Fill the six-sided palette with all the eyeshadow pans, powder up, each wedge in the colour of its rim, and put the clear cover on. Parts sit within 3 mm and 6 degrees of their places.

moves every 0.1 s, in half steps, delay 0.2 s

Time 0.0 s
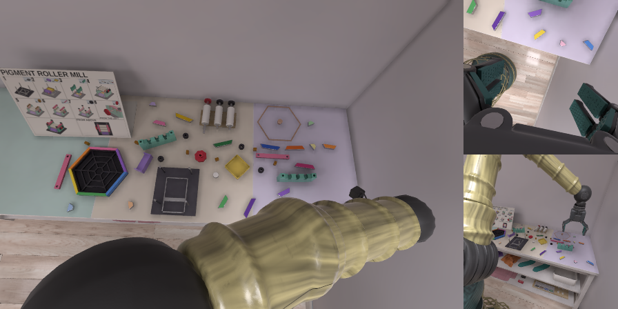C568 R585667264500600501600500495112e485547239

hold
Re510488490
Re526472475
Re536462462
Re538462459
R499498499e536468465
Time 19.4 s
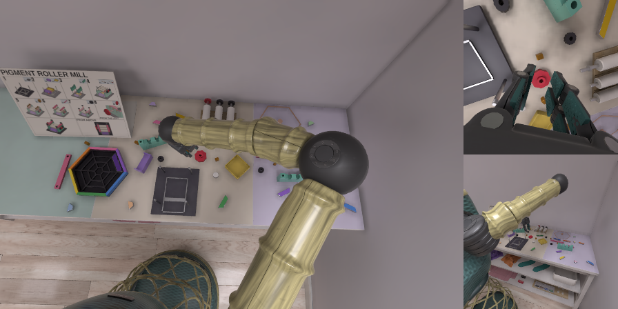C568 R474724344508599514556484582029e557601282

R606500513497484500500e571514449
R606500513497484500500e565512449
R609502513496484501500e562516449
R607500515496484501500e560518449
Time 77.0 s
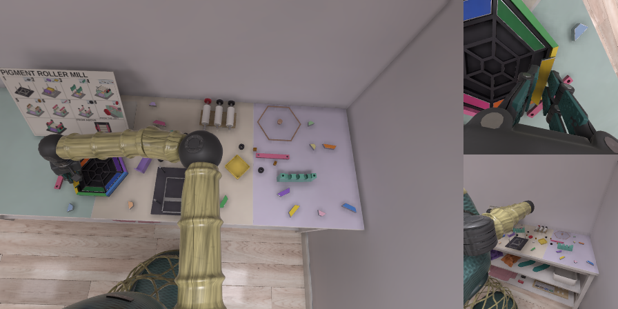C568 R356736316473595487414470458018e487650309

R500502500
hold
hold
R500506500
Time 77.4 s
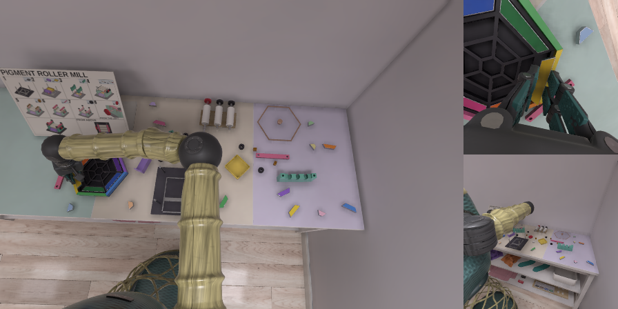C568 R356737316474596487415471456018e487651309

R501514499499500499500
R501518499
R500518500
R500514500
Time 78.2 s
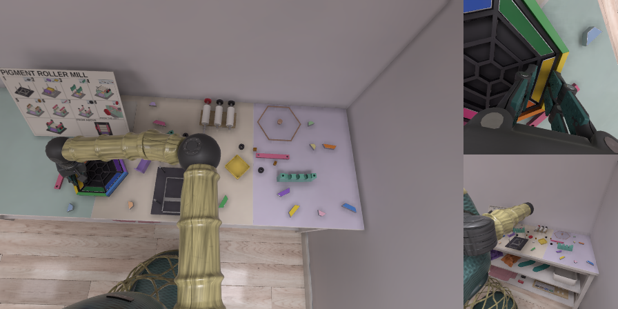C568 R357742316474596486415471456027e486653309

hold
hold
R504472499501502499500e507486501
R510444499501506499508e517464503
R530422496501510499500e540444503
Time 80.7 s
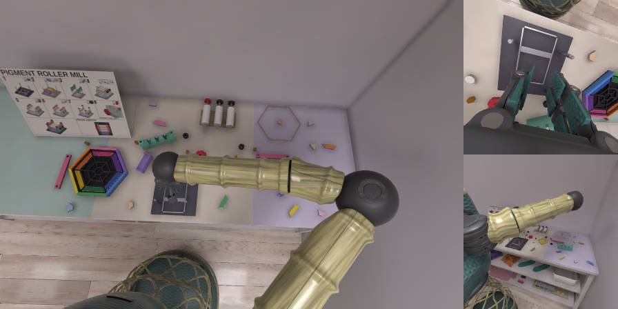C568 R461716302484599502402484511032e580621270

R610510484499516496500e574506410
R609510485500516494500e570508408
R606510485499516493500e563508410
R606510485497516494500e558510406
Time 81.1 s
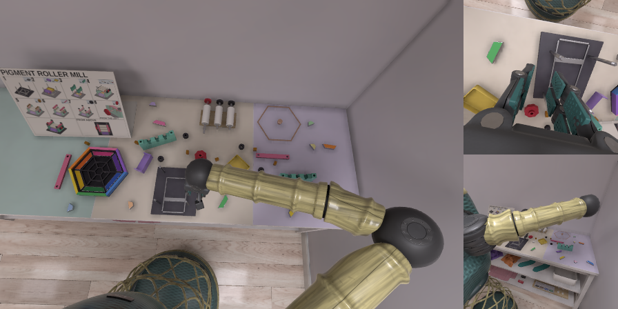C568 R485718299487599503404487523032e596623251

R609510485499516496500e553512400
R610510486499516496500e550514400
R609512485497516494500e543518404
R608512486497518494500e537518404
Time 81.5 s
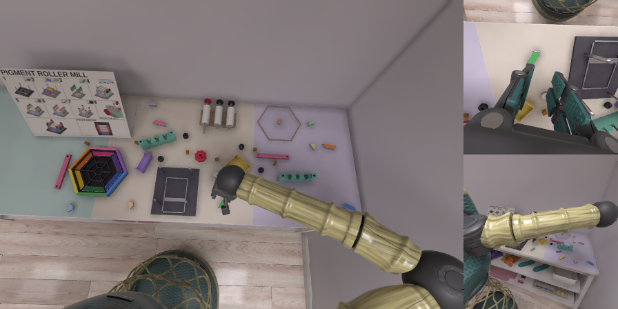C568 R508720295490599503407490534032e608626229

R608514486500516494500e530518405
R609512485500516494500e526518407
R609512485497516494500e523520410
R608516486497516494500e519522414
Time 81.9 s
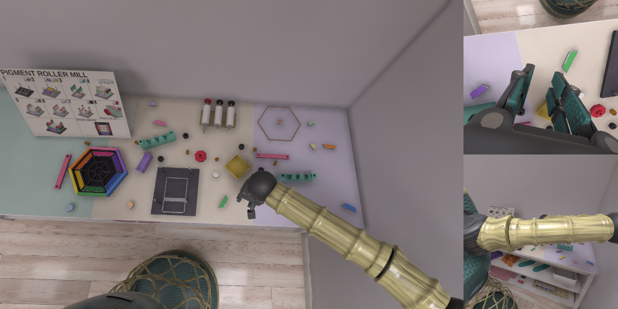C568 R532723292494600504412493546032e616630207

R608516486497516494500e515522418
R605518486499516496500e509522426
R602520486499516496500e506522435
R589520488497514494500e504520448
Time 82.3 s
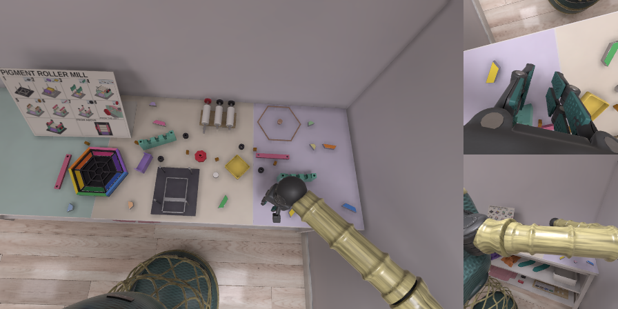C568 R555726289496600502418496556032e619635190

R581520490497514494500
R568526492499512496500
R555528493499508499500
R531532494499506499500
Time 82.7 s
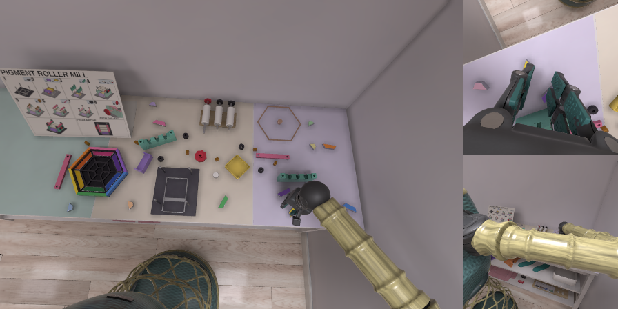C568 R573731286499600501424499565032e619638180

R513532499500506497500
R500528500500506497500
R497522500
hold
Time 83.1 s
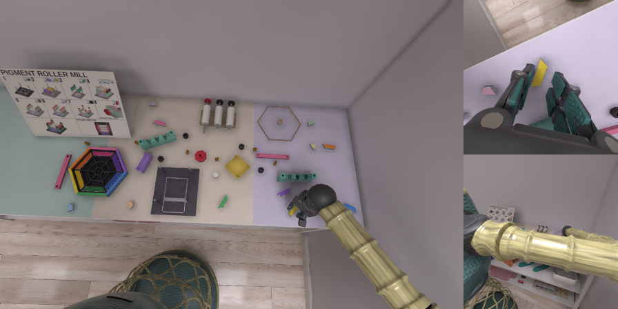C568 R578738285500600500427500568032e619639180

R500502500
hold
hold
hold
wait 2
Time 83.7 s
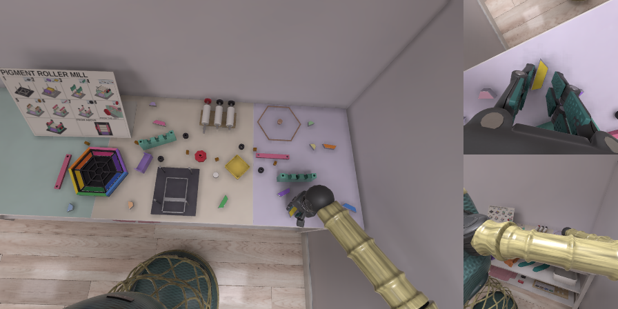C568 R578740285500600500427500568032e619639181

R497498500
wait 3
R499510499499502499500
R500520497
R500522497
R499520499
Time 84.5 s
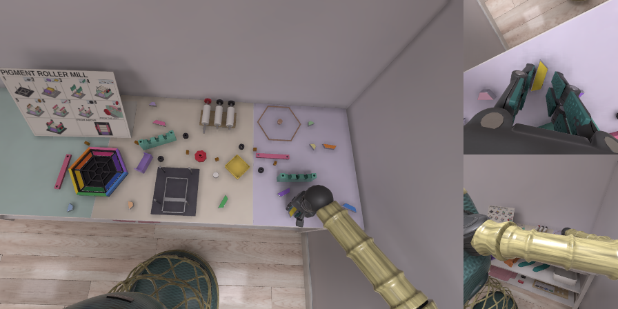C568 R578742285500600500428501569032e619639182

R499514499
R500508500
R500504500
hold
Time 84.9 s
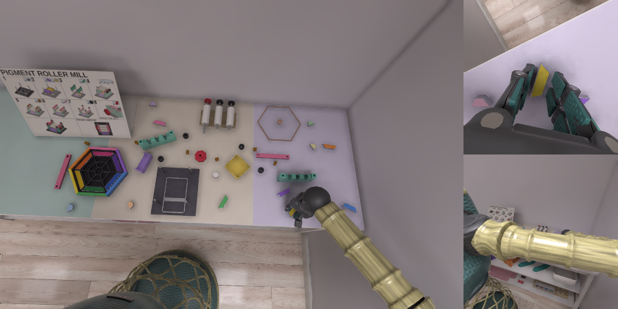C568 R578745285500600500428501569032e619640183

hold
R497498500500500500480
hold
hold
hold
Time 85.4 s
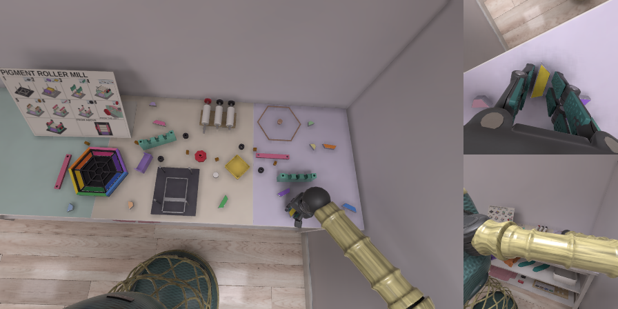C568 R578745285500600500428501569029e619640183

hold
hold
R496472501500504500500
R486444503500508500490
R460426505500516500500
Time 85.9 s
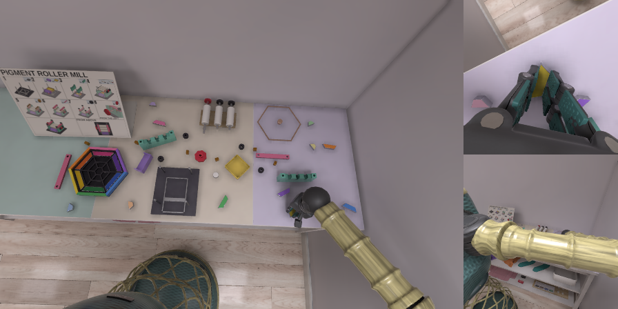C568 R578745285500600500428501569018e619639182

R435422508500522500500
R415432514500524500500
R402446515499526501500e497480554
R397460515499526501500e494478568
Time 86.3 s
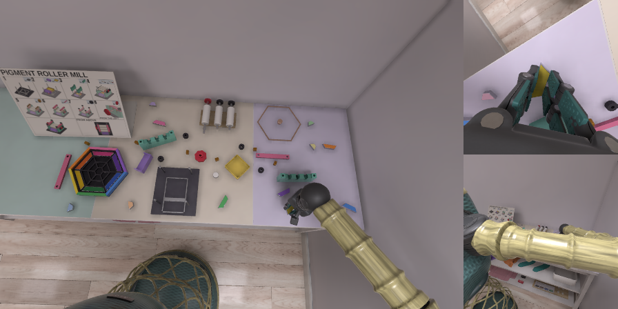C568 R568730286500600501437500578018e619636185

R395468514499526501500e490474578
R392472516499526501500e485472588
R391476518500524500500e481474592
R390482516500524500500e477472596
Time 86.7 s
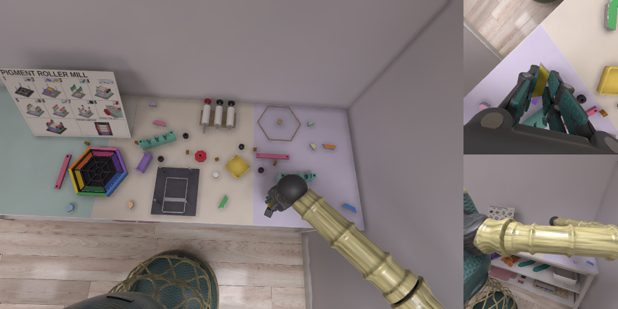C568 R546721290500600500454500589018e617630201

R391484515499526501500e471474599
R392484516499526501500e464474603
R390488516501524501500e456476606
R390490516501524501500e450478606
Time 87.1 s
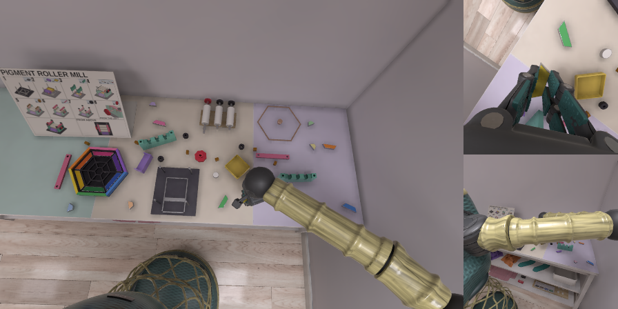C568 R523717293501600500471501596018e610625224

R390490516500526500500e446482607
R391492518499526501500e440486604
R390494516500524503500e432488602
R391494515501524501500e427488597
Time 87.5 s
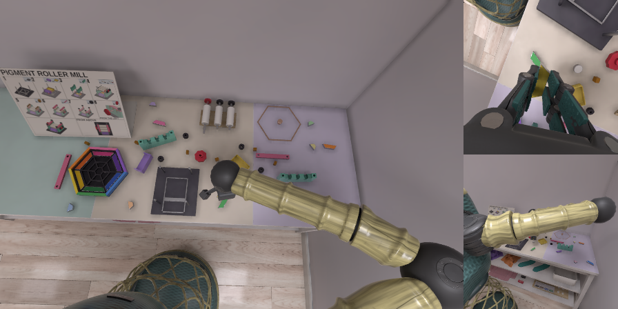C568 R499715297501600500490500599018e598620247

R390494516501526501500e420490596
R391496518500526500500e419494592
R391496518500526500500e411498589
R391496518501524501500e411496580
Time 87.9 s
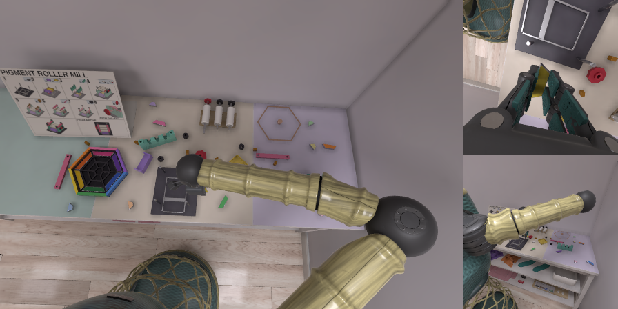C568 R475714301500600500508500600018e581618268

R390496516501524501500e406498576
R391496515500526500500e406500570
R392498516500526500500e404502565
R390500516501524501500e401502559
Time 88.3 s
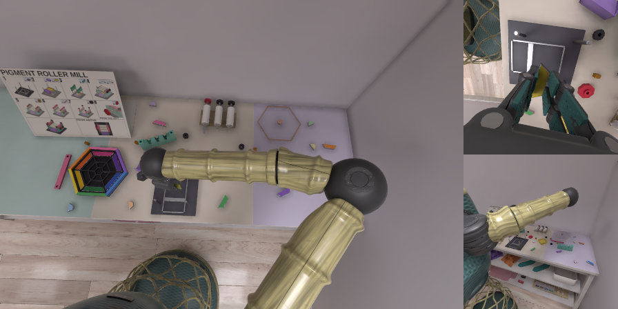C568 R451713304501600500527500596018e560617285

R390500516501524501500e401504553
R388500518501526501500e397508549
R391502518501526501500e397508543
R392506516501524501500e397508538
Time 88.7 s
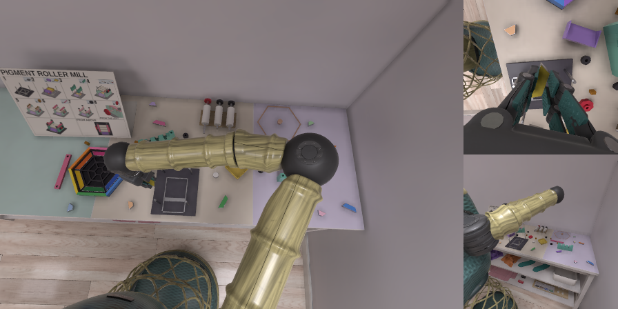C568 R428713308501600500545500590018e538618298

R391506518501524501500e397508532
R390508516501526501500e395514528
R391510518501526501500e397520524
R392514516501524501500e395520519
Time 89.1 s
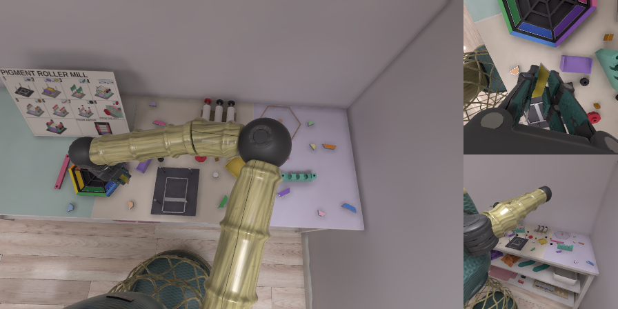C568 R404714312501600500561500580018e515620305

R394518518501524501500e395518514
R398526517501524501500e400526509
R404532517501524501500e404530505
R414538515501522501500e412534502
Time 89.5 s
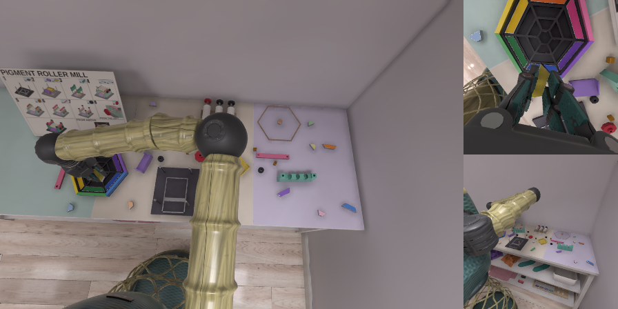C568 R381718315501600499574500567018e492625308

R428544512501520501500e426536500
R450550510501516501500e448532498
R470552507501514501500e465532498
R487548504501512501500e480532500
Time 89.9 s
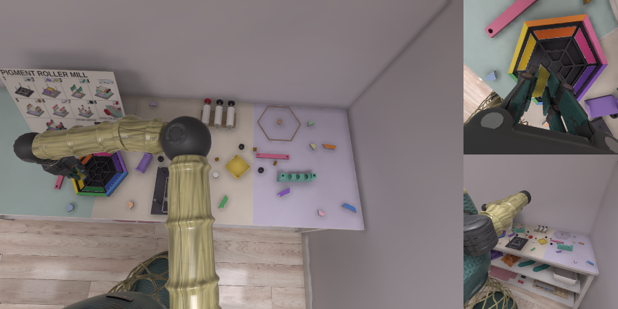C568 R363726318501600499584500554018e475632308

R497542503500510500500
R500530500500506500500
R500522500500504500500
R500512500
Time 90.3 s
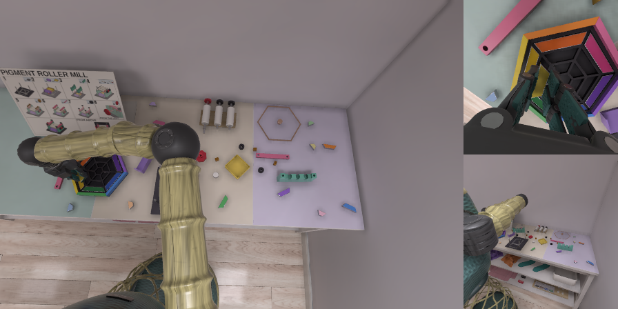C568 R360736319501600499588500547018e472638308

hold
hold
hold
hold
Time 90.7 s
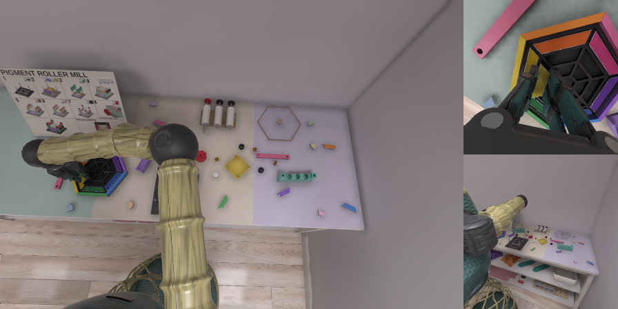C568 R360738318501600499589500546018e472638308

hold
R503500500
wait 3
R499510501501502501500
R500518503504502501500e500514503
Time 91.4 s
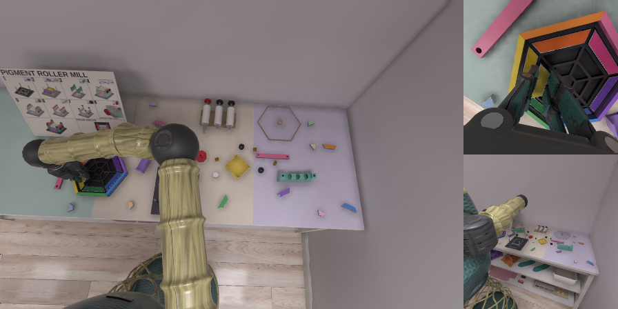C568 R360738319501600499589500546018e472638308

R499520501e500518500
R500514500500500500510e497512500
R500506500500500500506e497504500
R500502500
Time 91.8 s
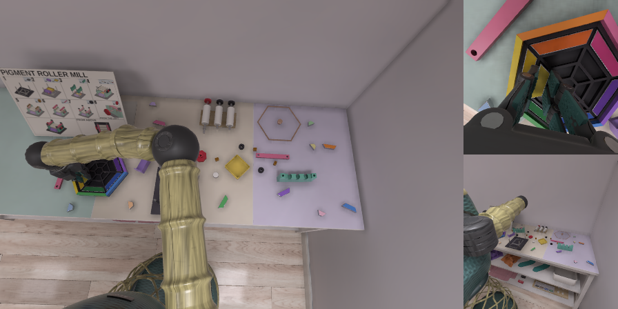C568 R360742319500600501589500545019e472641308

hold
R500500500
hold
hold
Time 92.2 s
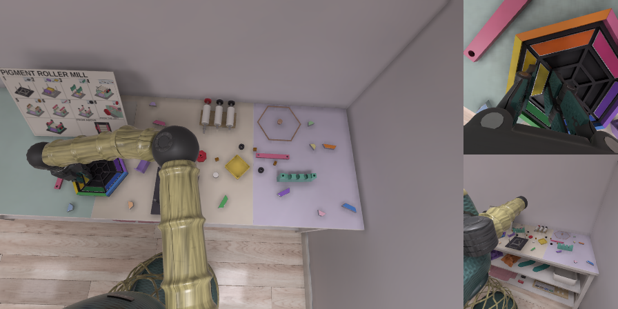C568 R360742319500600501589500545024e472641308

R510476499500502500500
R524452496500506500508
R554442492500512500500e557452503
R582446483499516501500e585456503
R599454483497518500500e599460500
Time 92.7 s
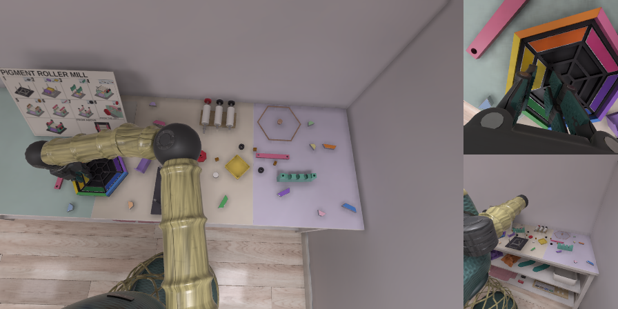C568 R364736318500600501591500542032e478634308

R605460483499518499500e602456495
R605468481499518499500e600462491
R603472479499520499500e602466486
R608474481499520499500e603470482
